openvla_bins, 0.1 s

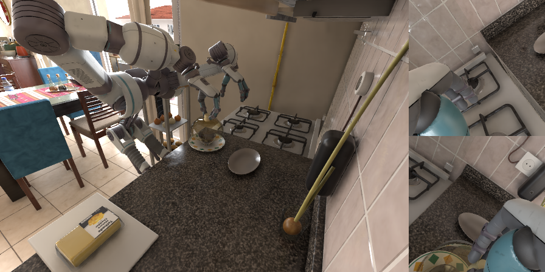R 18 -102 847, -2 87 50, 85 28 -45, 13, tips 23 41 153, 30 70 153, 6 79 155. L 159 -225 1051, -2 86 52, -85 -28 44, 104, tips 21 4 153, 30 -120 155, 5 -120 155. Camera 510, 2 -86 -51

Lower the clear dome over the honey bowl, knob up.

128 129 129 128 128 128 1 128 128 128 128 128 128 128 128 128 128 128 128 128 128 128 224 128 128 128 128 128 128 128 128 128
